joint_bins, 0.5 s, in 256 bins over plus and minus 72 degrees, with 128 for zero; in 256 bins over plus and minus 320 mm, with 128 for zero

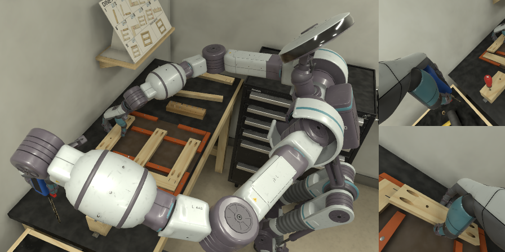R joints 108 12 -92 74 47 -69 72, 889 117 56, 0 0 -100, 100 -1 0, 52, tips 20 22 153, 29 94 155, 6 95 154. L joints 143 76 -93 68 104 -80 -24, 707 706 425, 1 -1 -100, -95 31 -1, 34, tips 28 -31 153, 29 -88 155, 6 -84 154. Torso joints 443. Base. Camera 151 1097 1154, 26 -70 -66, -93 -37 3

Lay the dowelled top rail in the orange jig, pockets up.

126 128 128 127 128 129 129 79 128 128 128 128 128 128 128 128 128 128 128 128 128 128 128 128 40 128 128 128 128 128 128 128 128 128 128 128 128 128
